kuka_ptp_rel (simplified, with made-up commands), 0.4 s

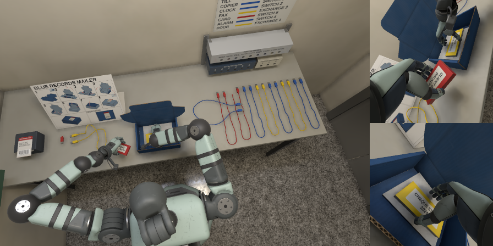R joints 108 -2 56 98 57 22 7, 494 26 897, -3 1 -100, 100 4 -3, 67, tips 13 -2 104, 18 78 106, 4 77 105, -11 77 102. L joints 146 60 24 133 29 9 -62, 428 216 988, 3 -2 -100, -84 54 -3, 50, tips 13 -12 104, 17 -75 107, 3 -74 106, -10 -70 102. Torso joints 763. Base. Camera 96 -68 2084, 35 -7 -94, -19 -98 0

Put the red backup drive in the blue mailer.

R: PTP_REL {A1 8.38, A2 11.09, A3 1.96, A4 13.18, A5 -1.80, A6 -0.99, A7 -3.53}
R: GRIP(75.1)
R: SET_index({index_x 0.0, index_y 1.4, index_z 0.0})
R: SET_middle({middle_x 0.0, middle_y 1.3, middle_z 0.0})
R: SET_ring({ring_x 0.0, ring_y 1.5, ring_z 0.1})
L: PTP_REL {A1 -8.01, A2 -18.17, A3 8.38, A4 0.21, A5 0.49, A6 9.82, A7 23.64}
L: GRIP(35.0)
